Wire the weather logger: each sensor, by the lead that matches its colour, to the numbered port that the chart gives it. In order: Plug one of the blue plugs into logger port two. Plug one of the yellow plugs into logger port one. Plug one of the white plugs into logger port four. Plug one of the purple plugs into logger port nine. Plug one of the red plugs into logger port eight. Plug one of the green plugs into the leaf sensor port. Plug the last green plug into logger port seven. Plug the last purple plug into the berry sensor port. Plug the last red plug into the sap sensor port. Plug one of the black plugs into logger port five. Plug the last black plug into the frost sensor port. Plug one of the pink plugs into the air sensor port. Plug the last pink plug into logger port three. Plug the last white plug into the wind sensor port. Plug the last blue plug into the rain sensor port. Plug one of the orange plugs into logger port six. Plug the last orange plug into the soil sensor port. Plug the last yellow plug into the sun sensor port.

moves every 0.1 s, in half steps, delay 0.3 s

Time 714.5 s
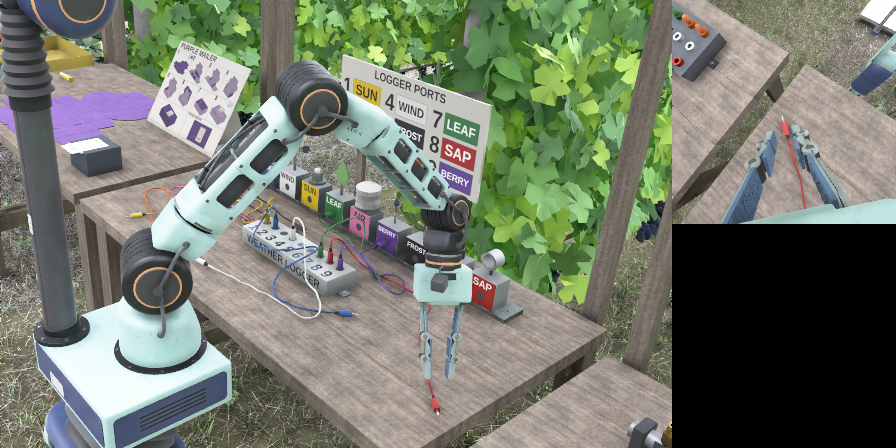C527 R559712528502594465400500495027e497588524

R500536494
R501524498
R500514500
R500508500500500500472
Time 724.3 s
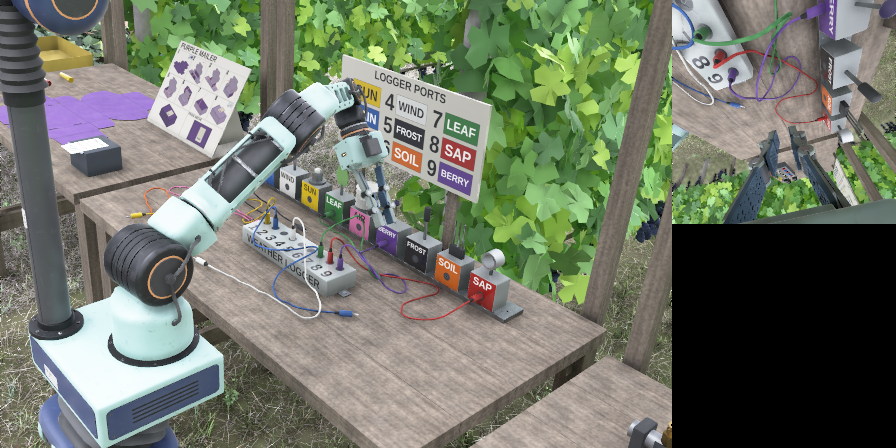C527 R535685625536580452580500560019e487616574

R500500500 B500529499
B500532499
B500534500
B500535500
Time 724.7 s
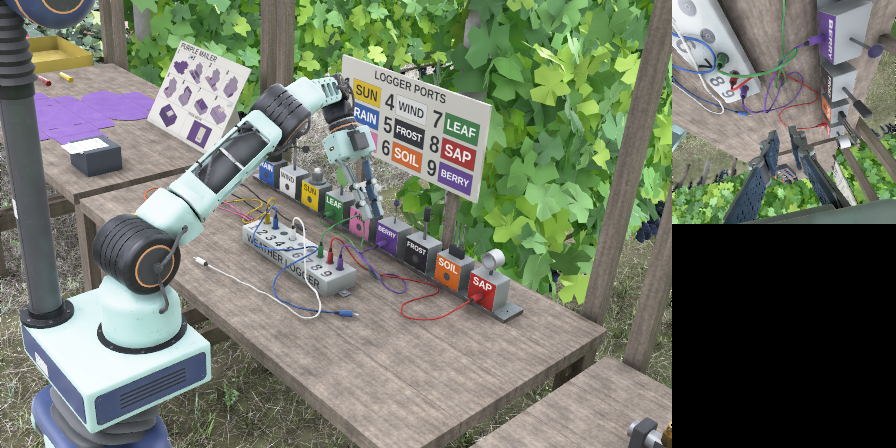C527 R528685633536580452580500560019e480616582

B500536500
B501536500
B501537500
B501539499
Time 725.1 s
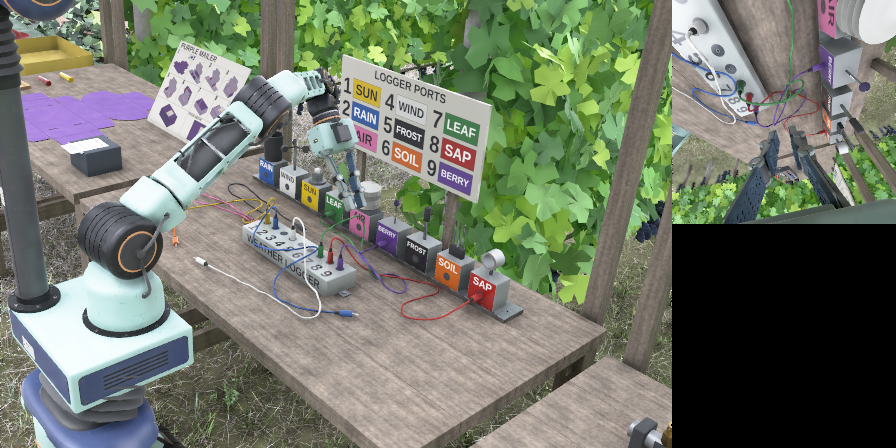C527 R519685644536580452580500560019e471616593

B500539499
B500539500
B500539500
B500538500
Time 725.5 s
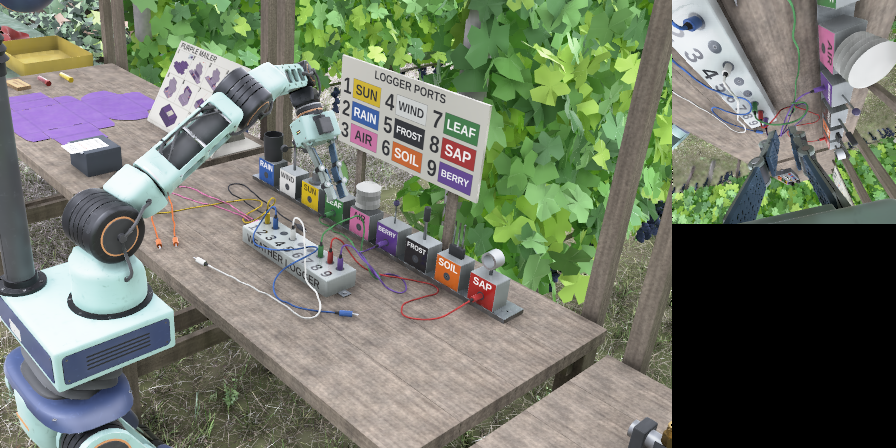C527 R508685656536580452580500560019e460616606

B500537500
B501537500
B501535500
B500533499
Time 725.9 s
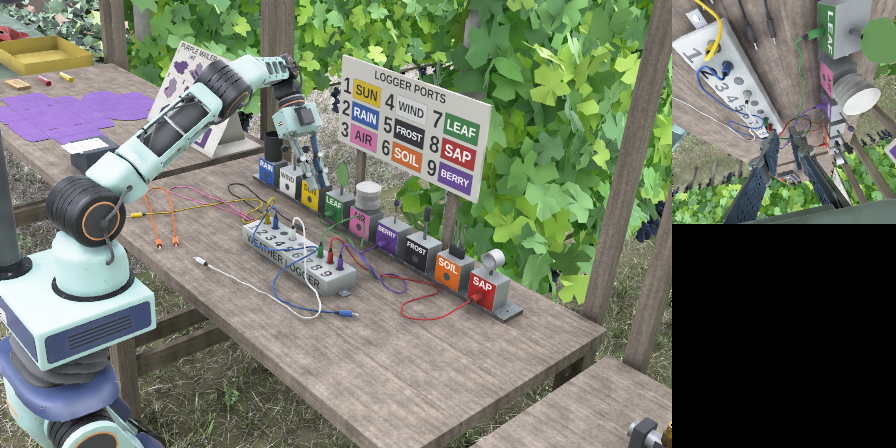C527 R497685669536580452580500560019e449616619

B500532499
B500530500
B501527500
B501525500
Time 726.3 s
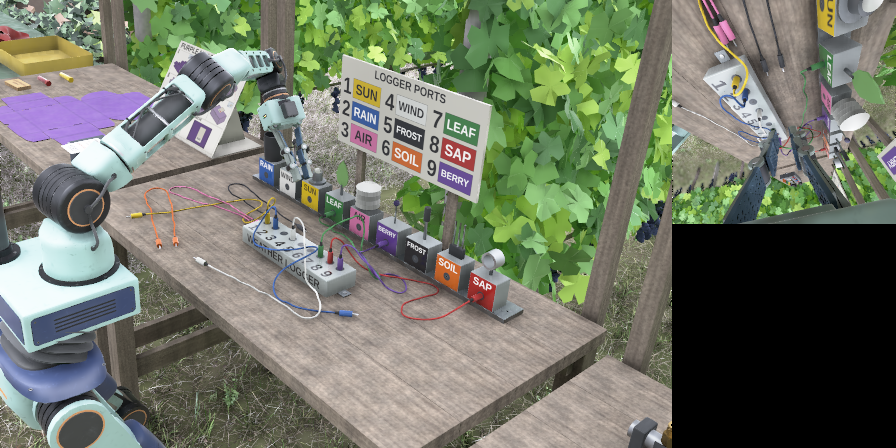C527 R487685681536580452580500560019e439616631

B500523500
B500520500
B500517500
B500514500
